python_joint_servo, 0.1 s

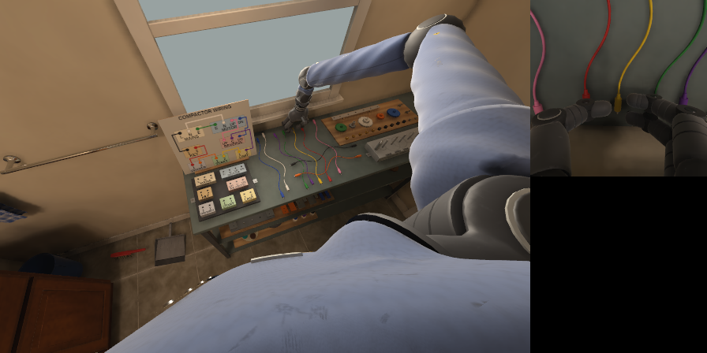R joints 87 45 -124 76 -47 0 36, 872 -474 889, 16 -1 -99, 3 100 0, 20, tips 0 -22 159, 15 21 160, -15 21 160. Torso joints 933. Base. Head -19 58. Camera 123 -31 1733, 49 -17 -85, -33 -94 0
arm.servo_j([1.510, 0.779, -2.157, 1.326, -0.821, -0.001, 0.628])
arm.gripper.move(0.020)
arm.move_thumb(0.000, -0.022, 0.159)
arm.move_index(0.015, 0.021, 0.160)
arm.move_middle(-0.015, 0.021, 0.160)
torso.move(0.933)
base.move(0.000, 0.000, 0.000)
head.move(-0.335, 1.017)

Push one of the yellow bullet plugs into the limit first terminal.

arm.servo_j([1.499, 0.782, -2.153, 1.324, -0.803, -0.006, 0.624])
